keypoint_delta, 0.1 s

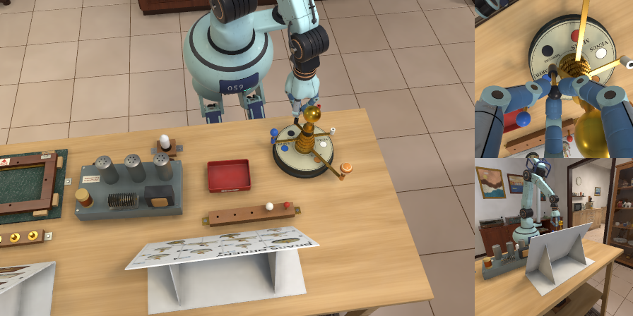R 178 952 755, 3 100 0, 64 -2 -76, 10, tips 0 -12 146, 12 7 146, -12 6 146. Base. Camera 1128, 0 85 52, 100 0 0

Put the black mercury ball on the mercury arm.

R500503500507499492493499508t500512494i485491491m515491490
